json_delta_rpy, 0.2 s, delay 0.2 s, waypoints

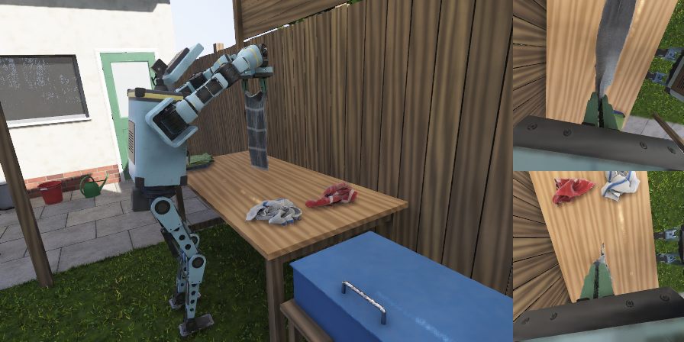R 548 -145 747, 0 -17 -99, -100 0 0, 4. L 548 91 747, -1 -1 -100, -100 2 1, 4. Base. Camera -305 -1578 776, 45 85 -28, 87 -49 -6

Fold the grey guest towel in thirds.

{"right": {"position": {"x": -0.4, "y": 0.9, "z": 0.6}, "rotation": {"roll": -0.2, "pitch": -0.8, "yaw": -0.2}}, "left": {"position": {"x": -0.3, "y": 0.8, "z": 0.2}, "rotation": {"roll": -0.1, "pitch": 0.0, "yaw": -0.1}, "grip": 0.03}, "base": {"forward": 0.2, "left": -2.3, "turn_left": -0.1}}
